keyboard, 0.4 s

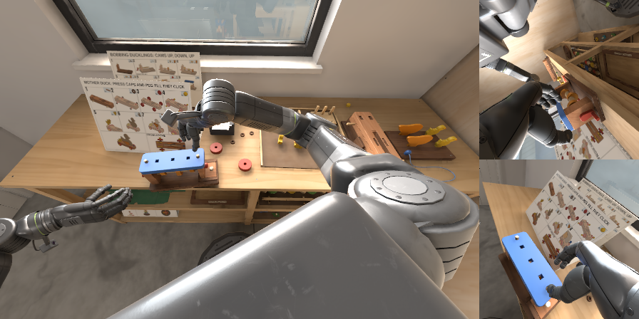R -156 404 333, -20 97 -16, -62 0 79, 40, tips 15 18 125, 24 73 125, 6 74 125, -10 40 66, -21 39 60. L -386 489 196, 26 31 92, -95 -10 30, 59, tips 15 -10 124, 22 -84 125, 4 -84 125, -12 -85 122, -27 -86 109. Base. Head -27 55. Camera 603, 1 83 55, 100 -1 0

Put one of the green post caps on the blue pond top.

R> d76 f2 w15 i3 q16 l2 x10 thumb 0 9 -1 index 0 -4 0 middle 0 -6 -1 ring 0 0 -2 little 0 0 -2
